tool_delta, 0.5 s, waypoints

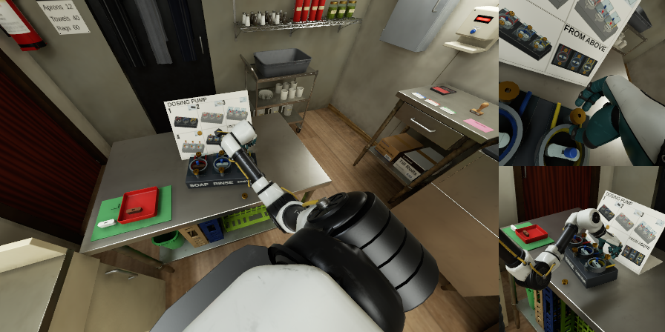R -23 576 584, 1 100 0, 10 0 99, 32, tips 15 23 124, 24 70 125, 6 70 125, -10 41 63, -22 40 59. Base. Head -40 50. Camera 682, 0 77 64, 100 0 0

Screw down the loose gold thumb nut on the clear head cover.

R500500500500501376499t500500500i500500500m500500500r500500502l500500500 B500500500
